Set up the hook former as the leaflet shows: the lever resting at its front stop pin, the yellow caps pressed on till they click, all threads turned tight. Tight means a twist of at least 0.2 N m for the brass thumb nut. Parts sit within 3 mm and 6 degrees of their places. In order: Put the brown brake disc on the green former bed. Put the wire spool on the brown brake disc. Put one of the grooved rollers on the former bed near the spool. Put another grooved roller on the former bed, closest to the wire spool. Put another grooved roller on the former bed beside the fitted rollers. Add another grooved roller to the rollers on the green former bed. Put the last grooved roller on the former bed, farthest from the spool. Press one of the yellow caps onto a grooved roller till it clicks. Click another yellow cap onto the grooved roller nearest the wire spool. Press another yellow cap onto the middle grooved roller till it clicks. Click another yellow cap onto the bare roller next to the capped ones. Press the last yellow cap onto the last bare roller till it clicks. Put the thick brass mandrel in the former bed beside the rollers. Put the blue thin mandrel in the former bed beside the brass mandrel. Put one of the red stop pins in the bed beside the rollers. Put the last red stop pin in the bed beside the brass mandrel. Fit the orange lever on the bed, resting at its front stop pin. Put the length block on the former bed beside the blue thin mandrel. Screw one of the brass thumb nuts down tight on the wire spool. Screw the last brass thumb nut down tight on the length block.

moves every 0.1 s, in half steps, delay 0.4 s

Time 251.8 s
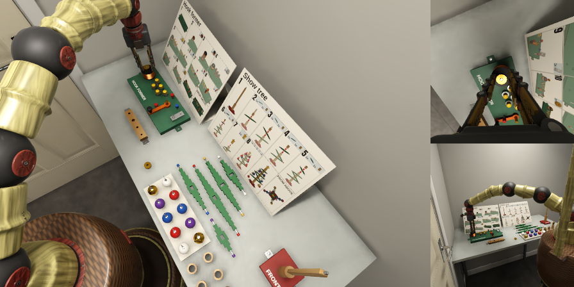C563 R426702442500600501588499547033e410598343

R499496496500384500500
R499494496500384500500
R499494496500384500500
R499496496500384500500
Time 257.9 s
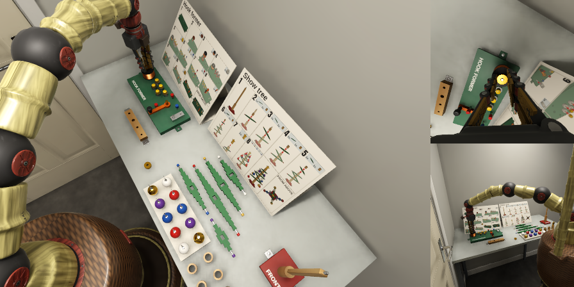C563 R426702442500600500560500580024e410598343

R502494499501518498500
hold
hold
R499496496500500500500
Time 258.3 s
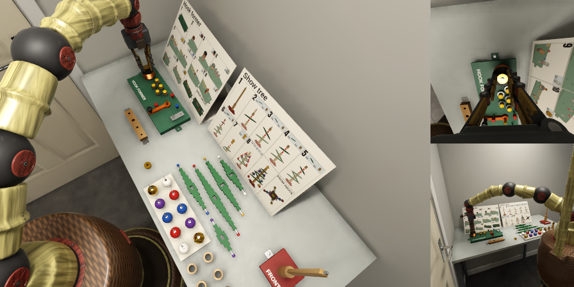C563 R426702442500600500591500541024e410598343

hold
hold
hold
R501496496500500500510
R501496496500500500509
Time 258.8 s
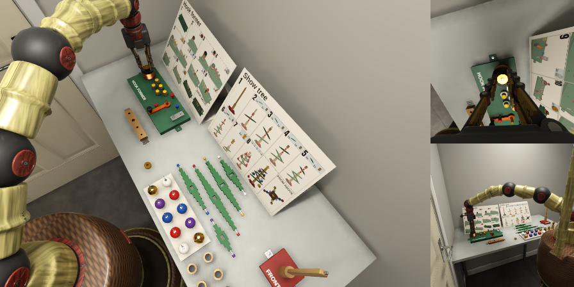C563 R426702442500600500592500538024e410598343

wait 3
R499496496
R497494495
R499484496
R503470497502500501509
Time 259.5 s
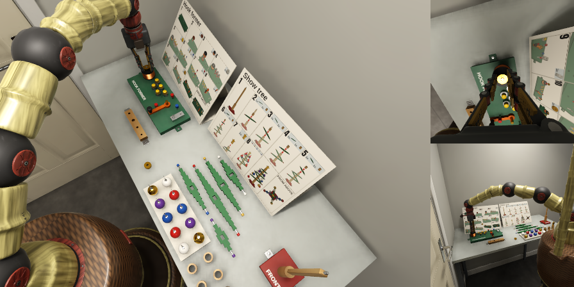C563 R426702442500600500592500538029e410598343

R505464483502494501500
R504464464500486500500
R506470441500474500500
R507476421500464500500
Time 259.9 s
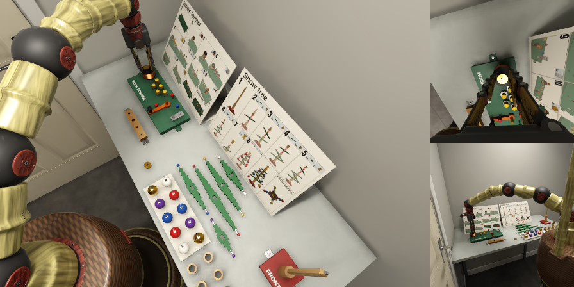C563 R426701442500600500592500538033e410597342

R510486397500454500500
R513492379500444500500
R513498369498440499500
R513500369498438499500
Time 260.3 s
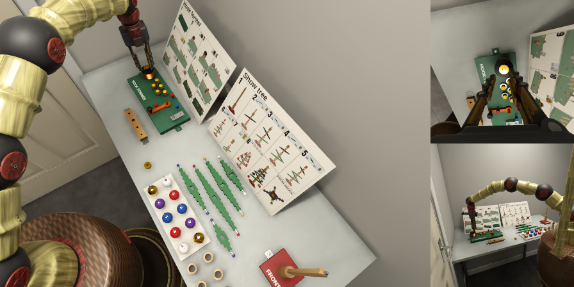C563 R427695434500600501586499550039e410583335

R513506371498438499500
R513510369498438499500
R511514368496440501500
R513514369496440501500
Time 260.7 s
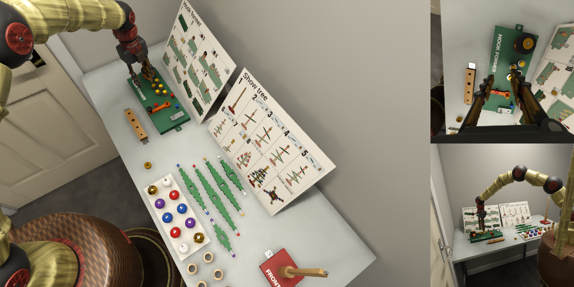C563 R430694409501600502559498580042e411565319

R513514371498438499500
R513514369498438499500
R511516368498438499500
R513516371498440499500
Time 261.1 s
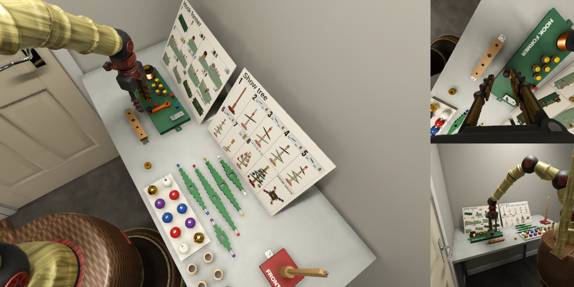C563 R432697382500600501518499598042e412555305

R511516385498446499500
R508516403498454499500
R508516425496464499500
R505514443496474499500
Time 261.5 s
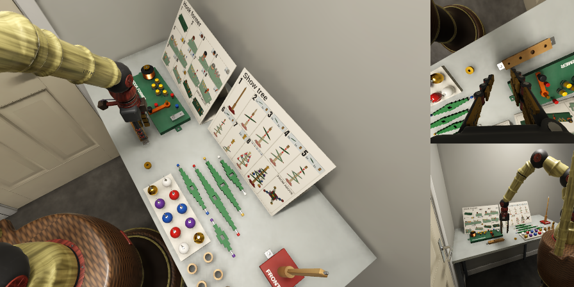C563 R435701355500600502473498596042e413548291

R502508469498486499500
R501506488
R501502496
hold
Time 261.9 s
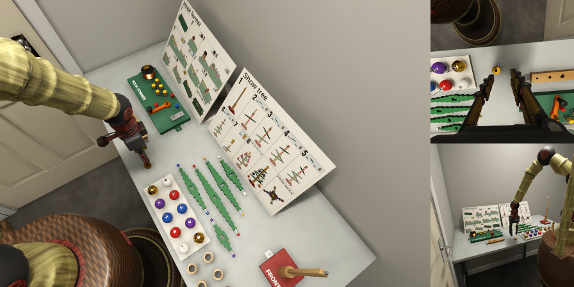C563 R437705336501600501445499584042e414547285

R501498498500500500500
hold
hold
R501504498
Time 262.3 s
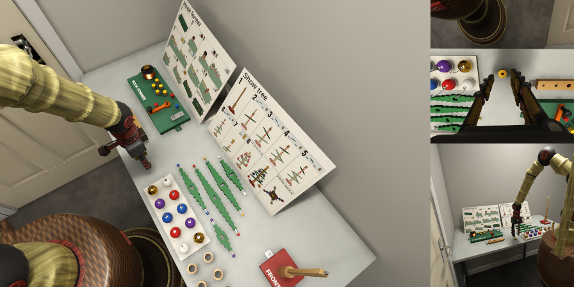C563 R437707334501600501442500581042e415547285

R501514498
R501524498
R501528498
R501530498
R501526496500500500460
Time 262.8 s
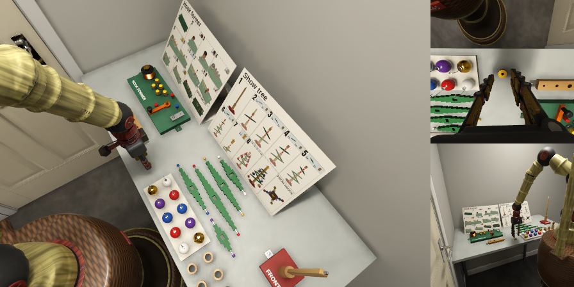C563 R437709334501600500442500581042e416548287

R501520496502500501460
R501512498502500501460
hold
hold
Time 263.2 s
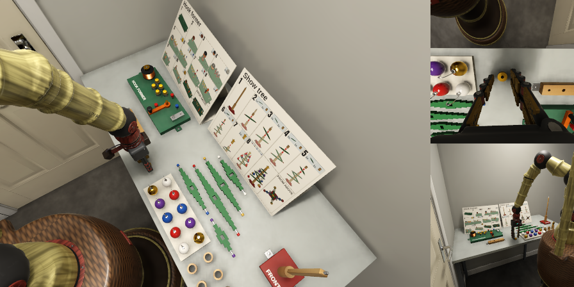C563 R437716334500600500442500581042e418553291

R501496498501500498464
hold
R499496498500500500500
hold
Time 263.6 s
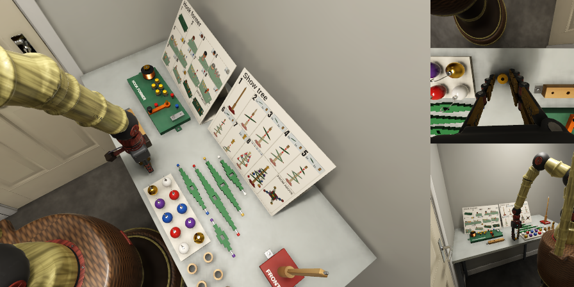C563 R437717334500600501442500581028e418554292

hold
hold
hold
R501498498
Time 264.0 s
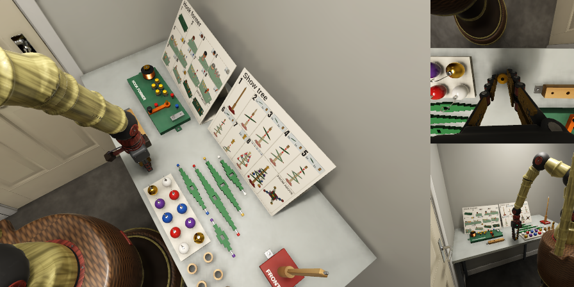C563 R437717334501600500442500581024e418554292

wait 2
R501482498
R501466502500498500500
R506450514500486500500
R514446531500472500500
R524446554500456500500
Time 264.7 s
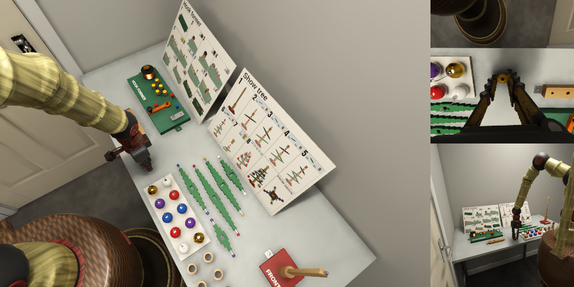C563 R437717334500600500442500581024e418553292

R532450573500442500500
R541462592500426500500
R547474608500412500500
R549486615500406500500
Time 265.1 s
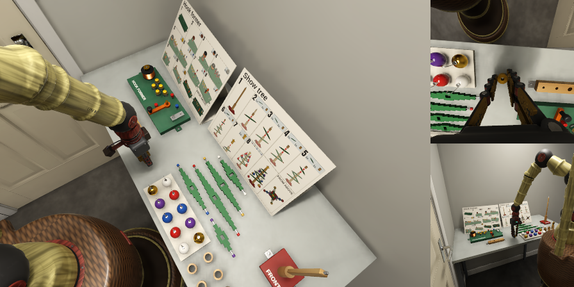C563 R440707339501600501431500572024e416549289

R550492613502406501500
R543498599502416499500
R536502580504432499500
R525504559504448499500
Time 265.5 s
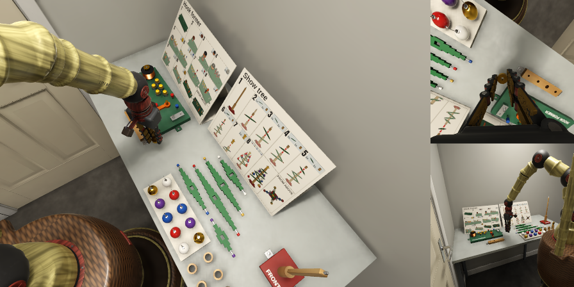C563 R448701360500600500403500524024e421554299

R518504540502464499500
R509506519502480499500
R503504505
hold
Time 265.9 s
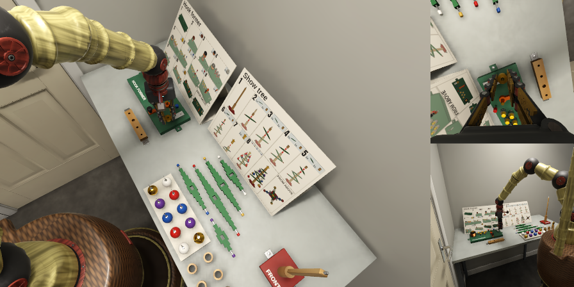C563 R457701380500600500405500468024e425562309

hold
hold
hold
hold
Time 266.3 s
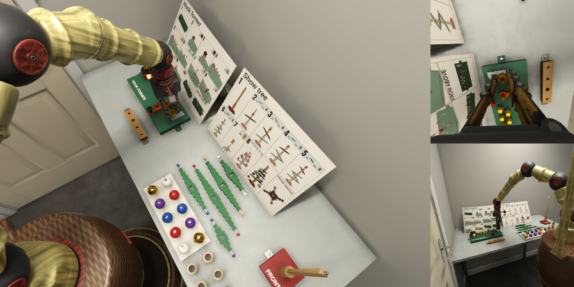C563 R459703384501600501410501456024e426564311

R501498498
R501500496
R502504494
R501506496
R501506496
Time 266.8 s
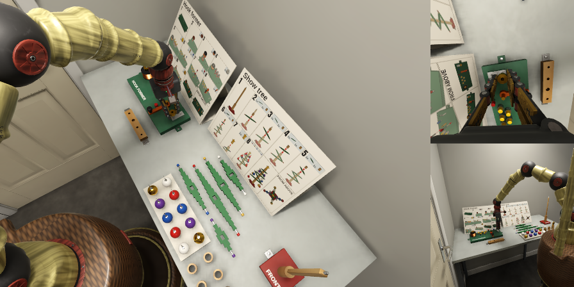C563 R459703384501600501410501456024e426564311

R499506498
R499506496
R499506496
R501506496
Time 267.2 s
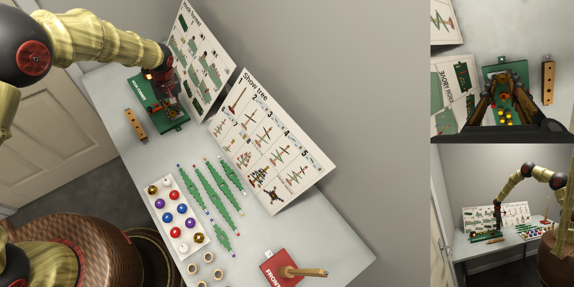C563 R459705384501600501410501456024e427565312

R501506498
R499504498
R501496498
hold
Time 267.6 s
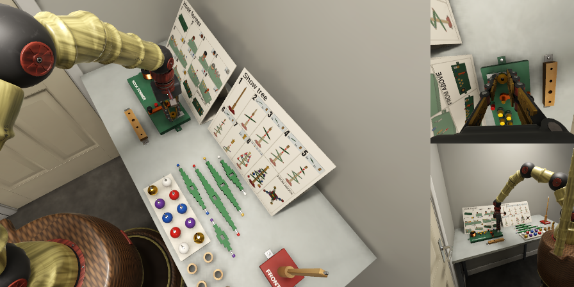C563 R459707384501600501410501456024e427566313

hold
hold
hold
hold
R499496498500546500500
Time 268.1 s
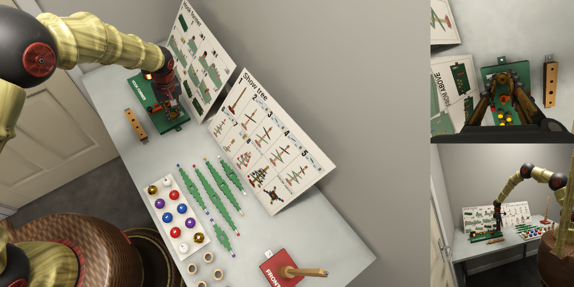C563 R459707384500600501410501456024e427567313

R499496498500594500500
R501496498500614500500
R501496498502614501500
R501496498502614501500
R501496498500616500500
R501496498500616500500
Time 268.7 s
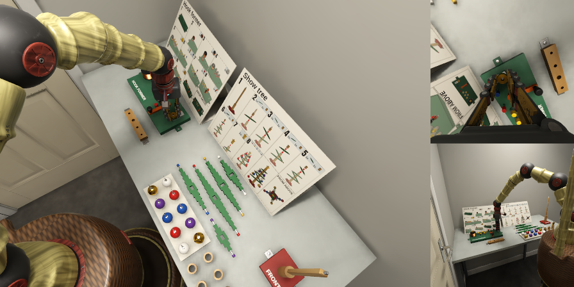C563 R459707384501600500400500508024e427567313

R502496499502616501500
R502496499502614499500
R502496499501614498500
R502496499500616500500
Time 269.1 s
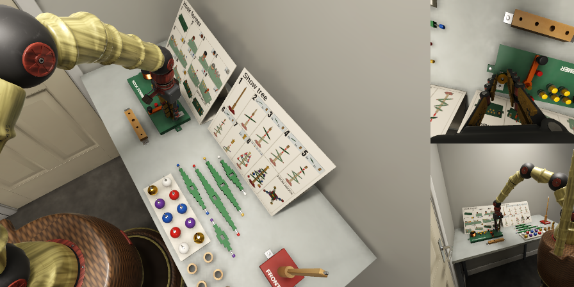C563 R459707384500600500439500579024e427567313

R503496497500616500500
R503496497501616498500
R503496497501614498500
R503496497501614498500
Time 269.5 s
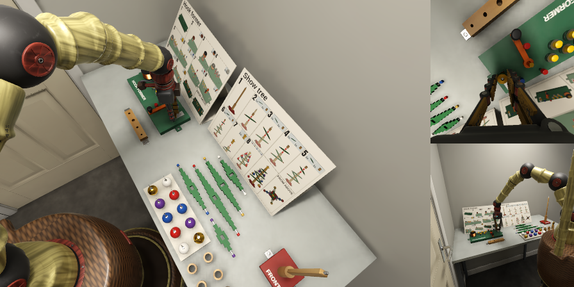C563 R459708384500600500518500598024e427567313

R504496495500616500500
R504496495500616500500
R504496495498608499510
R504496495498570499509
